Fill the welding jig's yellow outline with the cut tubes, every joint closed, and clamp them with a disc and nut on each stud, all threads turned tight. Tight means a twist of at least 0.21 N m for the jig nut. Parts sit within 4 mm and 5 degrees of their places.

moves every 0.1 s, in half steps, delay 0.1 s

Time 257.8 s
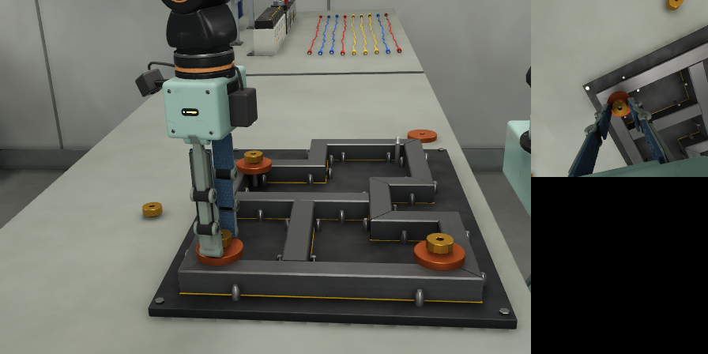C522 R482582416499600499513501599038e553469388

R502500499501388502500
R500500500501388502500
R500500500499390503500
R498498501499388503500
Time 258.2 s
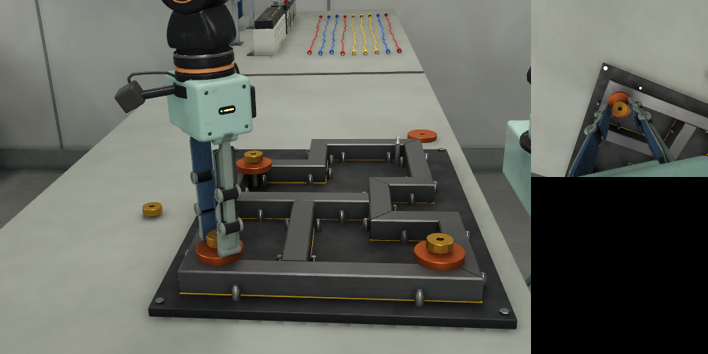C522 R482582416500600500434500575038e553464397

R500498500499388503500e497482535
R500500500499386503500
R500500500499390503500
R500500500499388503500
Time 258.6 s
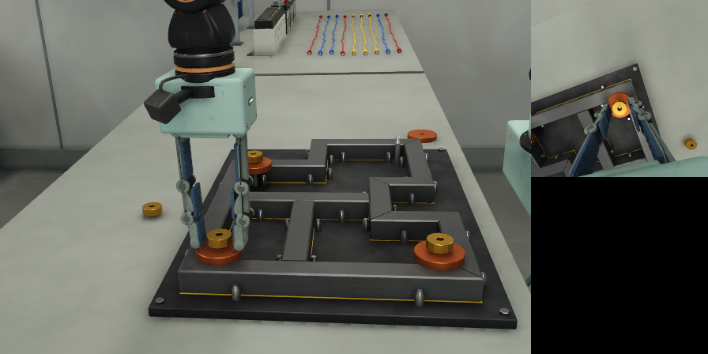C522 R482582416500600499400499499038e552460405

R500500500501388502500
R500500500501390502500
R500500500498390501500
R500498500498388501500
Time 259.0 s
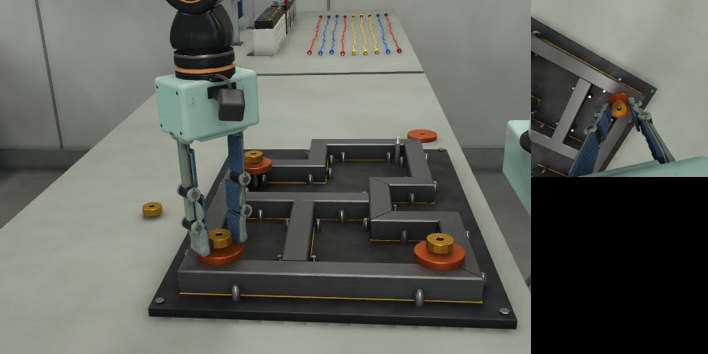C522 R482582416500600499435499424038e551457413

R500498500501388502500
R500500500501388502500
R500500500499388503500e496496524
R500500500498390501500
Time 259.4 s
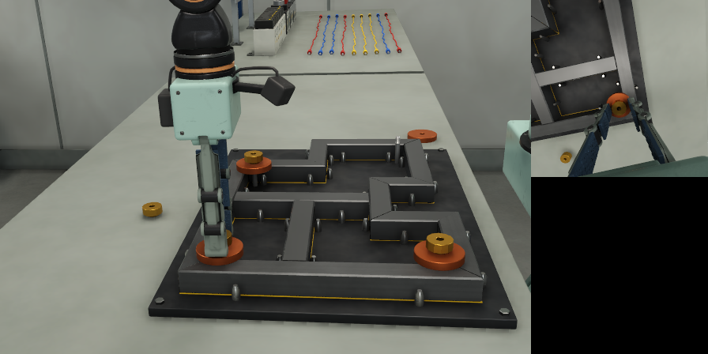C522 R482582416500600499514499401038e550456419

R502500499500388500500
R498500501501388502500
R498500501499388503500
R500500500501388502500
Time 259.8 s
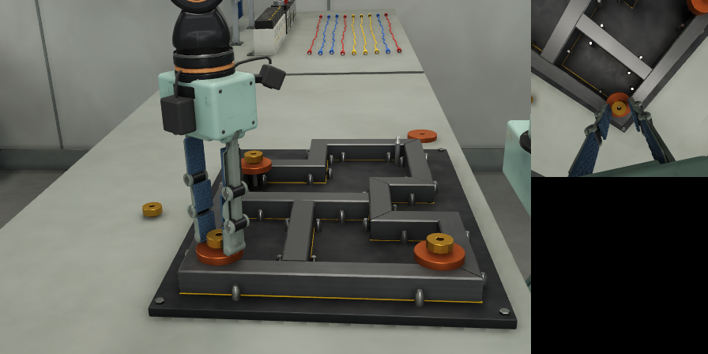C522 R482582415500600499584500445038e549455425

R500500500501388502500
R502500499500390500500
R501500502500388500500
R500500500500388500500
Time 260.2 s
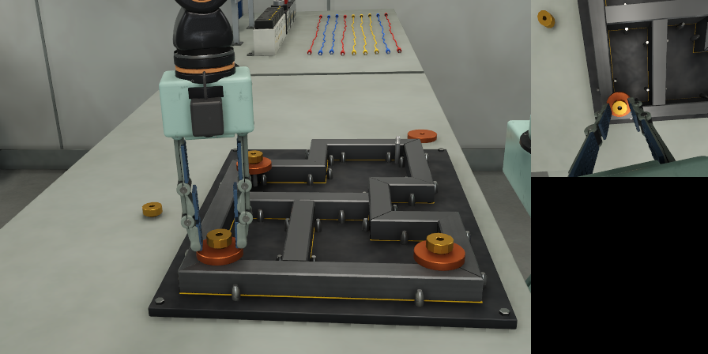C522 R482582415500600499596500528038e548455431

R500500500500388500500
R500500500498390501500e497502521
R500500500498388501500
R500500500501388502500
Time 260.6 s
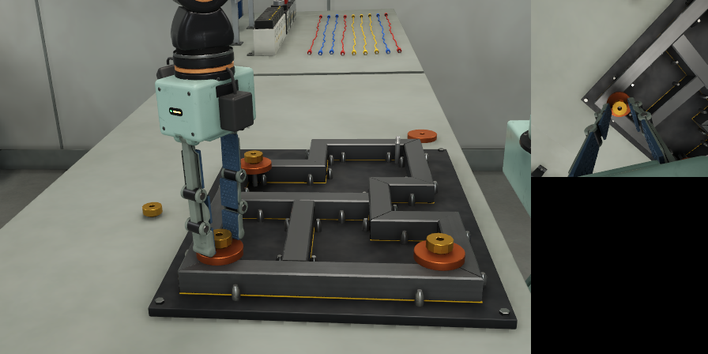C522 R482582415500600499542501591038e547456437

R500500500501396502500
R500502500500436500500
R500502500500478500462
R500500500
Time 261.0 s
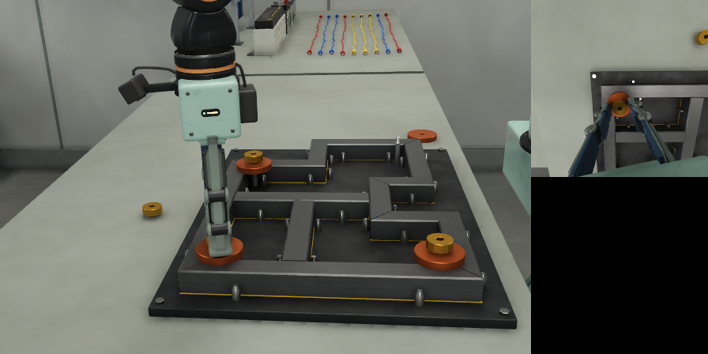C522 R482583415500600500483500599038e546456440

hold
hold
hold
hold
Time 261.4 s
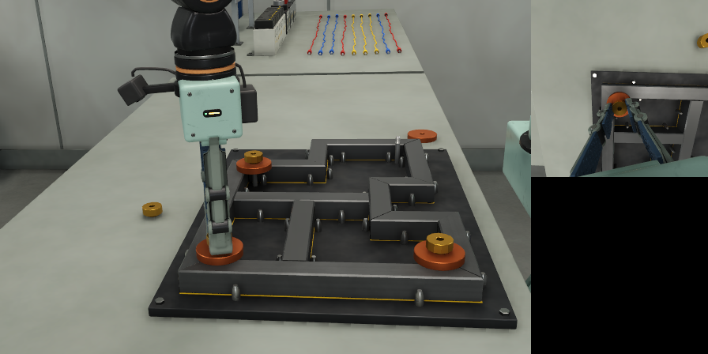C522 R482582415499600500483500599028e546456440

R500500500500508500500
R500500500500546500500
R500500500499588498500
R500500500499606498500
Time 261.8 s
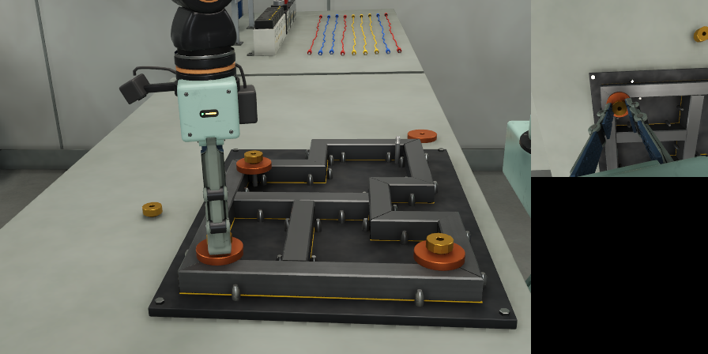C522 R482582415499600500508500600028e547456438

R500500500500608500500
R500500500500612500500
R500500500500610500500
R499500498500608500500
